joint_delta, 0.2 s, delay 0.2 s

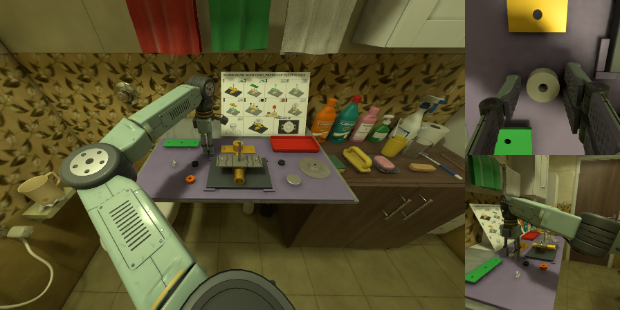R joints -59 104 81 84 77 99 59, 766 146 32, 0 -1 -100, -100 -6 0, 44. Torso joints 605. Base. Camera 241 6 439, 76 6 -65, 7 -100 0

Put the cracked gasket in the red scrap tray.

R511534475464474535512532 B500500500
